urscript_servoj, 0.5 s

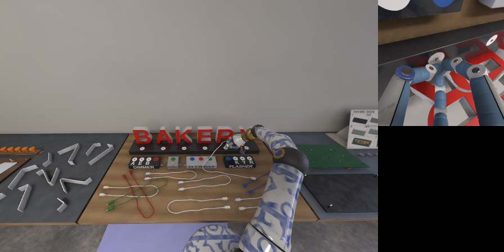R joints 43 61 35 62 7 55 -90, 690 -145 68, 35 48 -80, 37 71 59, 2, tips 0 -5 142, 11 3 145, -10 4 144. Torso joints 522. Base. Camera 28 149 716, 82 -2 -58, -2 -100 0
servoj([0.7537, 1.0638, 0.6159, 1.0810, 0.1209, 0.9634, -1.5784])
rq_move(251)
set_thumb([0.000, -0.005, 0.142])
set_index([0.011, 0.003, 0.145])
set_middle([-0.010, 0.004, 0.144])
set_torso([0.522])
set_base([0.000, 0.000, 0.0000])

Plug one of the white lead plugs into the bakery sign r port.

servoj([0.7507, 1.0836, 0.6131, 1.0794, 0.1181, 0.9481, -1.5866])
rq_move(243)
set_thumb([0.001, 0.001, 0.139])
set_index([-0.018, -0.003, 0.126])
set_middle([0.015, -0.005, 0.127])
set_base([0.000, 0.000, -0.0001])
